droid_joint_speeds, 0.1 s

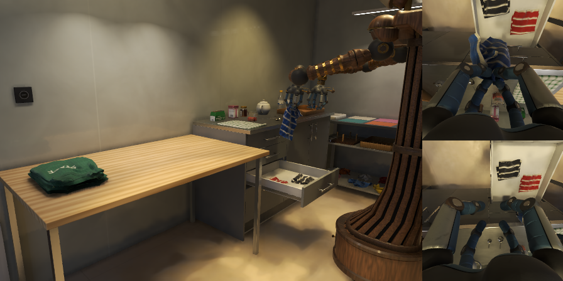R joints 52 82 -100 116 74 -78 21, 630 -186 1050, 10 7 -99, 70 70 12, 54, tips 0 -37 179, 37 0 179, 0 37 179, -37 0 179. L joints 27 70 -84 96 61 -90 22, 735 13 1061, 20 -7 -98, -69 70 -19, 8, tips 0 16 174, 15 1 173, 0 -12 172, -15 0 173. Torso joints 470. Base. Camera -440 2127 1319, 68 -70 -22, -72 -70 0

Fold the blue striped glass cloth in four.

[0.01, -0.01, -0.02, -0.02, -0.02, 0.01, -0.02, 0.73, 0.000, 0.000, 0.000, 0.000, 0.000, 0.000, 0.000, 0.000, 0.000, 0.000, 0.000, 0.000, 0.00, -0.01, -0.01, -0.02, -0.01, 0.02, -0.01, 1.00, 0.000, 0.000, 0.000, 0.000, 0.000, 0.000, 0.000, 0.000, 0.000, 0.000, 0.000, 0.000, 0.064, 0.000, 0.000, 0.00]
